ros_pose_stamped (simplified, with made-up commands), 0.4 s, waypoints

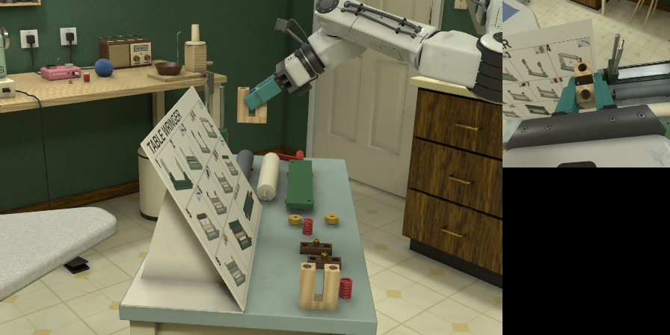R 723 338 245, 70 41 -59, 51 -86 0, 28. Base. Camera 76 1376 517, 50 -80 -32, -84 -53 2
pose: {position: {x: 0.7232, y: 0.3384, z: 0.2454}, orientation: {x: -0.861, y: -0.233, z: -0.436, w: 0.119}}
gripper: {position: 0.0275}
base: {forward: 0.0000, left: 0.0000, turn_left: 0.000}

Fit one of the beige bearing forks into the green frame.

pose: {position: {x: 0.8006, y: 0.3100, z: 0.2779}, orientation: {x: -0.866, y: -0.213, z: -0.440, w: 0.108}}
gripper: {position: 0.0117}
base: {forward: 0.0000, left: -0.0001, turn_left: 0.000}
